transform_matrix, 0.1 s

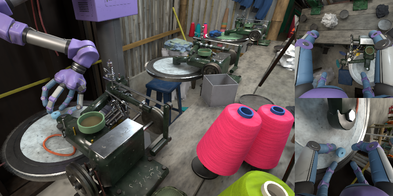R 204 -550 829, -19 -62 -76, -83 -30 46, 75, tips 0 -47 179, 47 0 178, 0 47 179, -47 0 179. L 474 416 1282, 54 20 -82, 62 -75 23, 195, tips 0 110 179, 110 0 179, 0 -110 179, -110 0 179. Camera 895 -852 1260, -50 70 -52, 82 57 -3
right matrix: 0.516 -0.835 -0.193 0.204 -0.721 -0.302 -0.624 -0.550 0.463 0.461 -0.757 0.829; gripper: 0.075; thumb: 0.000 -0.047 0.179; index: 0.047 0.000 0.178; middle: 0.000 0.047 0.179; ring: -0.047 0.000 0.179
left matrix: 0.570 0.621 0.539 0.474 0.631 -0.750 0.197 0.416 0.526 0.228 -0.819 1.282; gripper: 0.195; thumb: 0.000 0.110 0.179; index: 0.110 0.000 0.179; middle: 0.000 -0.110 0.179; ring: -0.110 0.000 0.179

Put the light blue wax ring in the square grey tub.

right matrix: 0.510 -0.833 -0.214 0.201 -0.719 -0.277 -0.637 -0.558 0.472 0.478 -0.741 0.831; gripper: 0.077; thumb: 0.000 -0.049 0.179; index: 0.048 0.000 0.178; middle: 0.000 0.048 0.179; ring: -0.048 0.000 0.179
left matrix: 0.569 0.620 0.539 0.474 0.631 -0.750 0.197 0.416 0.526 0.228 -0.819 1.282
